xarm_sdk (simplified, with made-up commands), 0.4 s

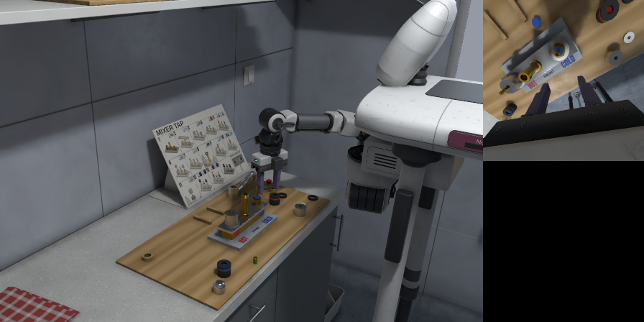R 571 -51 151, 1 0 -100, -34 -94 -1, 54. Base. Camera -73 1123 801, 50 -78 -39, -84 -55 3
arm.set_servo_cartesian([571.2, -50.8, 151.4, -179.7, -0.4, -19.8])
arm.set_gripper_position(416)
base.move(0.0, 0.0, 0.0)

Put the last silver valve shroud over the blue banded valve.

arm.set_servo_cartesian([534.0, -146.1, 103.9, -180.0, -0.2, -19.7])
